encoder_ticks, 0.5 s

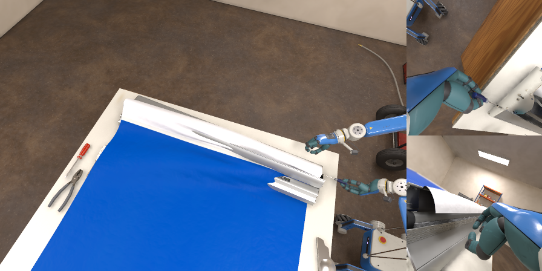R joints 69 30 -77 46 -22 4 120, 826 -47 67, 39 44 -81, 79 28 54, 2, tips 18 34 106, 18 60 108, 7 43 74. L joints 36 19 -50 99 3 -79 -123, 626 5 23, 98 -10 -14, 14 -2 99, 8, tips 16 -36 124, 24 -60 125, 7 -57 125. Torso joints 662. Base. Camera 1073 708 1161, 19 -49 -85, -91 -41 4
2832,2394,1173,2576,1802,2097,3412,2,18,34,106,18,60,108,7,43,74,2460,2260,1473,3171,2082,1152,653,8,16,-36,124,24,-60,125,7,-57,125,662,0,0,2048

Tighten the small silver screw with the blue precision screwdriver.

2831,2393,1174,2573,1801,2098,3411,2,18,34,106,18,60,108,7,43,74,2222,2264,1660,3169,2311,1778,825,0,17,-41,123,23,-55,124,7,-56,125,663,0,0,2048
